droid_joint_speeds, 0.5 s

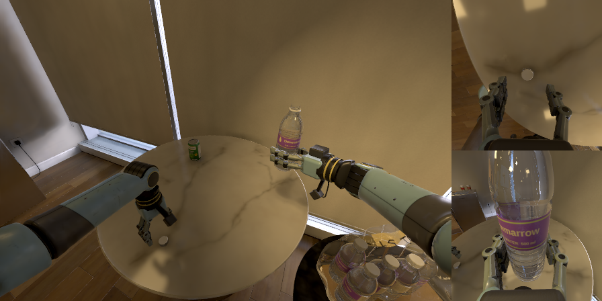R joints 44 -11 22 -91 49 67, 655 84 1037, 47 86 -17, 88 -48 0, 56. L joints 4 17 74 18 -79 69, 379 379 813, -1 0 -100, 96 -28 0, 70. Torso joints 651. Head 25 33. Camera 152 38 1351, 76 35 -55, 42 -91 0

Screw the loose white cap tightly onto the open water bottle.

[0.01, 0.00, -0.01, 0.01, 0.00, -0.01, 0.48, 0.04, -0.03, -0.17, -0.02, 0.12, -0.03, 0.46, 0.000, 0.00, 0.00]
